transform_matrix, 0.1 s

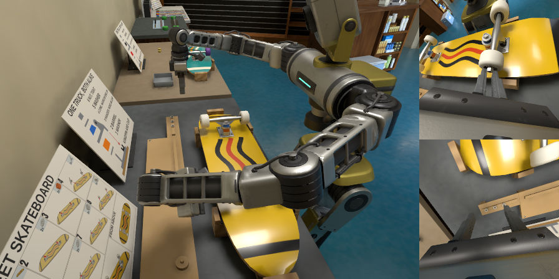R 460 -360 203, 0 0 -100, 9 100 0, 64. L 422 195 124, -70 -41 -58, 0 82 -57, 12. Base. Camera 511 703 645, -13 -82 -56, -99 16 -1
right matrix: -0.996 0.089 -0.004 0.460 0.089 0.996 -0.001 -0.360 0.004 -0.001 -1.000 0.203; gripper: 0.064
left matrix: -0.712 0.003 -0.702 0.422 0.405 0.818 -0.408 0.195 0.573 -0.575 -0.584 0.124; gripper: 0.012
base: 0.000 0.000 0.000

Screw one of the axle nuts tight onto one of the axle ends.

right matrix: -0.996 0.090 -0.004 0.460 0.090 0.996 -0.001 -0.360 0.004 -0.001 -1.000 0.203
left matrix: -0.708 0.010 -0.706 0.420 0.519 0.685 -0.511 0.196 0.479 -0.728 -0.490 0.123; gripper: 0.000
